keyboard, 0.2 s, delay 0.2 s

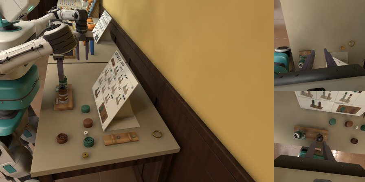R -340 515 941, 0 100 0, 29 0 -96, 30. L -290 510 1205, 0 100 0, 93 0 38, 41. Base. Camera 693, 6 51 86, 99 -11 0

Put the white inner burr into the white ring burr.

L> a1 B -8 0 3.9
